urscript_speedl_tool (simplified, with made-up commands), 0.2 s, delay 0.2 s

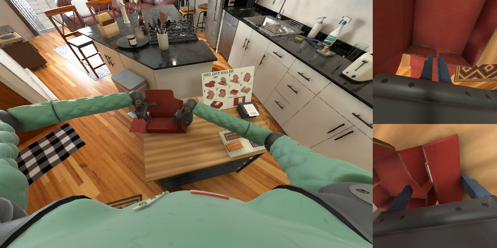R -47 743 532, -34 94 4, 94 35 -3, 106. L -284 713 547, 6 100 2, -2 2 -100, 11. Base. Head -3 54. Camera 778, 0 82 58, 100 0 0

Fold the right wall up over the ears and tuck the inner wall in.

right: speedl(in_tool([-0.010, -0.036, -0.055, 0.44, 0.21, -0.09]), a=5)
right: rq_move(12)
left: speedl(in_tool([0.002, 0.000, 0.000, 0.00, 0.00, 0.00]), a=5)
left: rq_move(225)
set_base([0.000, 0.000, 0.00])
set_head([0.00, 0.00])
